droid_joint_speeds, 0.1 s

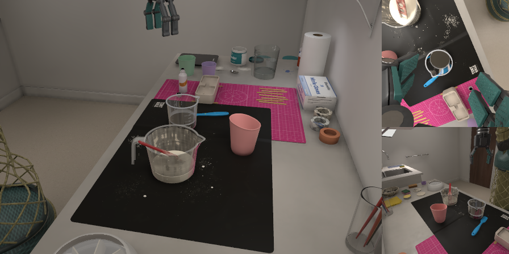R joints 153 19 -20 98 -9 -51 -22, 685 -554 364, 0 0 -100, -1 100 0, 88. Torso joints 686. Camera 207 -1438 614, 47 72 -52, 83 -55 -1

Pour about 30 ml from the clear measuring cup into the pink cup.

[-0.32, 0.03, 0.14, -0.01, -0.04, 0.25, -0.05, 0.45, 0.000]
